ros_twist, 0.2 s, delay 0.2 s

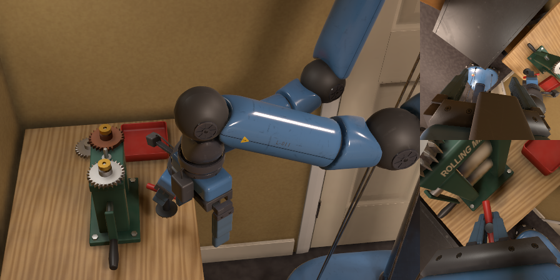R 548 -330 119, 19 -37 -91, -89 -46 0, 18. L 637 -46 390, 0 0 -100, 0 -100 0, 94. Base. Camera 987 454 1142, -43 -59 -69, -81 58 1

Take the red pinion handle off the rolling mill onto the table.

right_twist: {linear: {x: -0.003, y: 0.014, z: -0.091}, angular: {x: 0.00, y: 0.00, z: 0.10}}
right_gripper: {position: 0.000}
left_twist: {linear: {x: 0.000, y: 0.000, z: 0.000}, angular: {x: 0.00, y: 0.00, z: 0.00}}
left_gripper: {position: 0.094}
cmd_vel: {linear: {x: 0.000, y: 0.000}, angular: {z: 0.00}}
